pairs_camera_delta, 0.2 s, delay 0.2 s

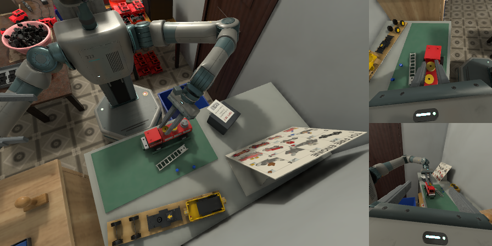R -466 -17 484, 96 -7 26, 17 90 -40, 128. L -83 25 703, -56 70 44, -65 -71 29, 29. Base. Camera 1556, 8 -44 -90

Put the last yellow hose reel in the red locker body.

R: position x=+0 y=+0 z=+0 rotation rx=-0.1 ry=+0.0 rz=+0.0 | L: position x=+0 y=+2 z=+2 rotation rx=-0.2 ry=-0.2 rz=+0.0 grip=-29 | base forward=+0 left=+0 turn_left=+0.0
